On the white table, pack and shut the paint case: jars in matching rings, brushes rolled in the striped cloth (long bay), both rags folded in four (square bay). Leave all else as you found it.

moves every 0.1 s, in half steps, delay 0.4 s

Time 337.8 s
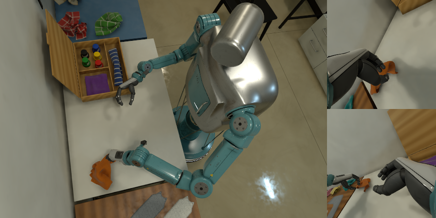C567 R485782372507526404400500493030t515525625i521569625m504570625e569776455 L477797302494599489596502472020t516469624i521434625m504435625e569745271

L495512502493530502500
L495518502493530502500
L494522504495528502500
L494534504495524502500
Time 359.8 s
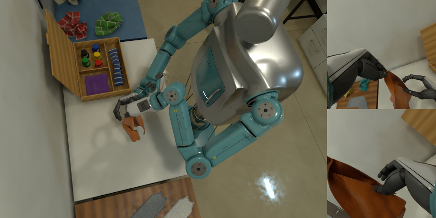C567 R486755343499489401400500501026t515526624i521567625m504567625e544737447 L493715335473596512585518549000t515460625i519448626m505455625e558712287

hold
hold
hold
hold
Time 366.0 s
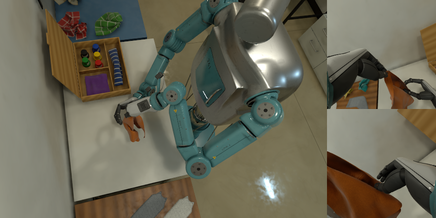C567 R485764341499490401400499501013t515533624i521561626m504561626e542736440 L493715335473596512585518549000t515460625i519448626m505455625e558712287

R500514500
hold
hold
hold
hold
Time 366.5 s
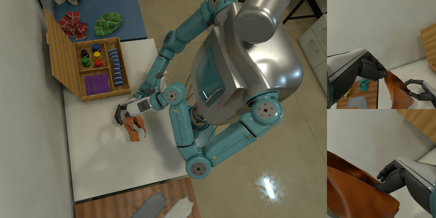C567 R485767341499489401400500501013t515533624i521561626m504561626e542736438 L493715335473596512585518549000t515460625i519448626m505455625e558712287

Rt500503500i500496500m500496500
Rt500504500i500494500m500494500
Ri500494500
Rt500504500i500493499m500494499
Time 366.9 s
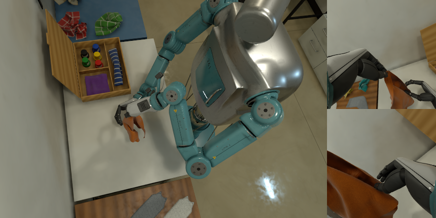C567 R485767341499490401400500501013t515533624i521561626m504561626e542736438 L493715335473596512585518549000t515460625i519448626m505455625e558712287

Rt500504500i500494499m500494499
Rt500504500i500494499
Rt500504500m500495500
Rt500505500i500495499m500495500
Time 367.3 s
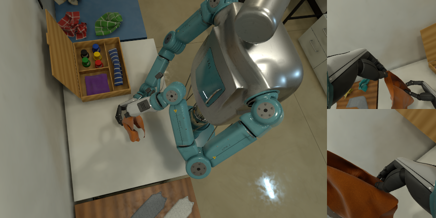C567 R485767341499490401400500501003t515537624i521555626m504555625e542736438 L493715335473596512585518549000t515460625i519448626m505455625e558712287

Rt500507500i500494499m500495500
Rt500508497i499494498m500498498
Rt501517494i498488496m501495497
Rt503525490i498484493m501491495
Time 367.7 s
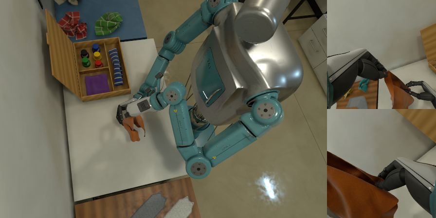C567 R485767341499490401400500501000t515537625i522552626m504550626e542736438 L493715335473596512585518549000t515460625i519448626m505455625e558712287

Rt503526490
Ri499484493
hold
Rt504526490
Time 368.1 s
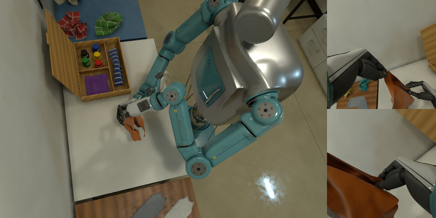C567 R485767341499490401400500501000t514537625i520550626m504549625e542736438 L493715335473596512585518549000t515460625i519448626m505455625e558712287

hold
Ri496487494
hold
hold
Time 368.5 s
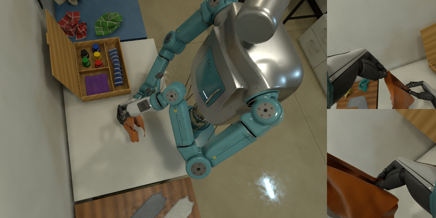C567 R485767341499490401400500501000t514539625i523548625m504548625e542736438 L493715335473596512585518549000t515460625i519448626m505455625e558712287

hold
hold
hold
hold
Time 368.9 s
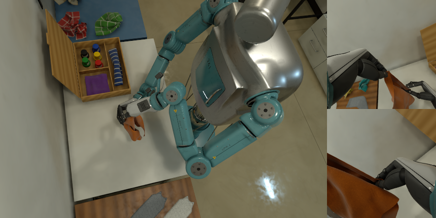C567 R485767341499490401400500501000t514539625i523548625m504548625e542736438 L493715335473596512585518549000t515460625i519448626m505455625e558712287

hold
hold
hold
hold
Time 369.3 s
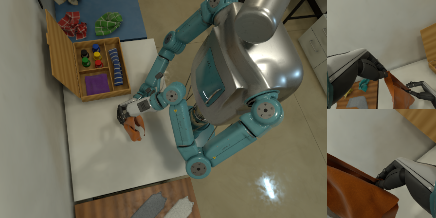C567 R485767341499490401400500501000t514539625i523548625m504548625e542736438 L493715335473596512585518549000t515460625i519448626m505455625e558712287

hold
hold
hold
R503498508506500500500 L505502493504502501500
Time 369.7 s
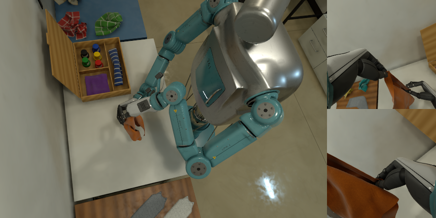C567 R485767341499490401400500501000t514539625i523548625m504548625e542736438 L493715335473596512585518549000t515460625i519448626m505455625e558712287

R509494516514500503500 L509504488506504500500
R513488527522500504500e518508560 L515508482510508502500
R516482530526500504500e534512562 L519508479511510504500i501516493
R518480531528500504500e558522550 L520512476514512503500
R520478527528498504500 L519512477514512503500
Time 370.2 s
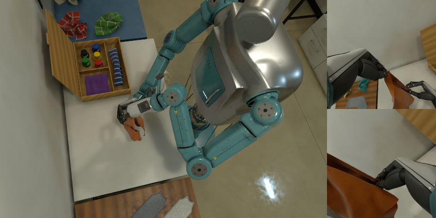C567 R486766343499496400400499501000t514539625i523548625m504548625e543737442 L494715333473595516586517548000t515460625i519448626m505455625e560713285

R518476526528498506500 L519514479514510503500i495512494
R518476531528498506500 L520514482512510502500i494511495
R517482534528500506500 L519514479512510502500
R515482534530502505500 L519516479513510505500i499514494
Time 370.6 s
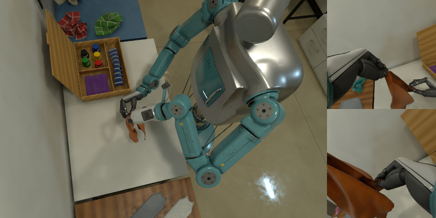C567 R490763349499517401400497500000t514539625i523548625m504548625e555742452 L498718329472592527590515542000t516459625i525451625m505456624e570716278

R515480529530502505500e547504479 L515518482513512505500i500515494
R516478525529500503500e527502497 L517518483514512503500
R517476524529500503500e512500509 L517518485514510503500
R517474524528500504500e506500513 L518520486512510502500
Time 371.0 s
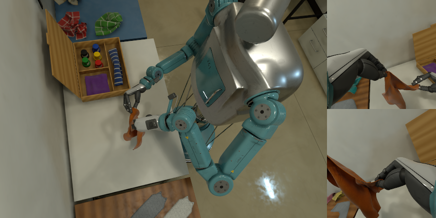C567 R493760355499534406400493499000t514539625i523548625m504548625e577747443 L502720326472589536592513537000t514458624i519448626m505455625e582718271

R520472521528500504500e498498516 L518522488512512502500
R521472519528498504500e490498520 L516522487514512503500
R521472519530498505500e481498521 L515524489514510503500
R519472518530500505500e473498520 L515524489514510503500
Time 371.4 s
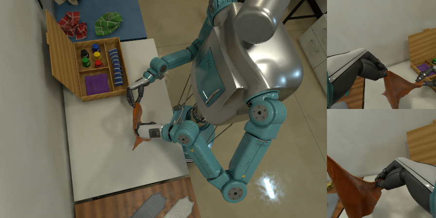C567 R497755361497553415400491498000t514540625i523548625m504548625e581747444 L505724323474585546594513531000t516458625i523449626m505456624e593717266

R520470516528500504500e465498519 L516524491513512505500
R520470514528498504500e457496516 L516524493513512505500
R521470512529498503500e451494511 L515528495514512503500e531478486
R521468512529500503500e447490505 L515528495512510502500
